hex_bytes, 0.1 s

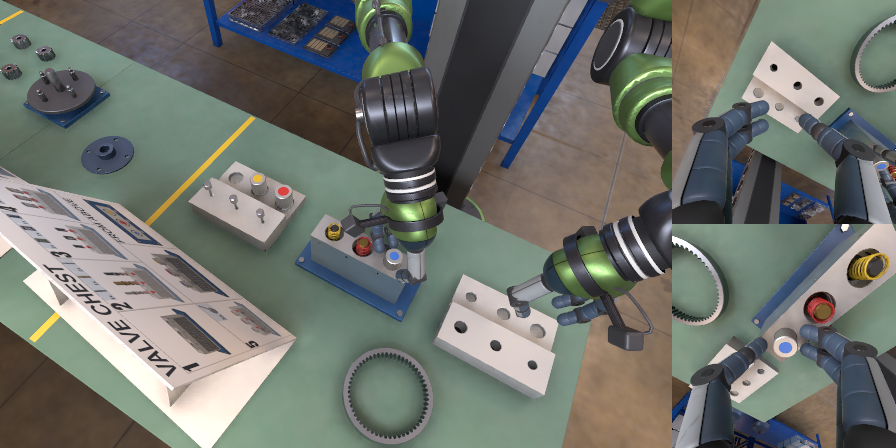R 107 529 278, 0 100 -1, -35 1 94, 35, tips 0 -27 145, 12 25 147, -12 25 147. L 286 488 187, 3 100 -1, -100 3 -1, 33, tips 0 25 146, 12 -24 147, -12 -24 147. Base. Camera 1490, 3 84 53, 100 -4 0

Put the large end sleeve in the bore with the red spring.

80F81776A800800800B22800800800800800800800800800800800800800800800BDC800800800800800800800800800800800800
